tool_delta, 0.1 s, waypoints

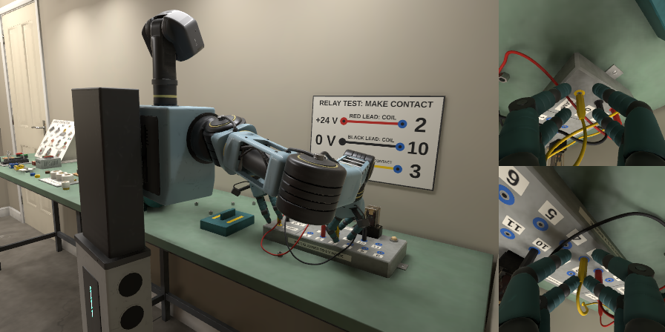R 252 339 847, 0 91 42, -97 10 -20, 24, tips 19 -20 131, 19 20 131, -19 9 127, -19 -10 128. L 79 336 975, 39 92 10, -3 -9 100, 25, tips 19 20 131, 19 -21 131, -19 -22 131, -19 22 131. Base. Camera 413, 0 19 98, 100 -2 0

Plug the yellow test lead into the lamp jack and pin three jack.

R500500500500500500501t500500500i500500501m500481489r500520489 L503501491499500500499t500500500i500501501m500501500r500499500 B500500500
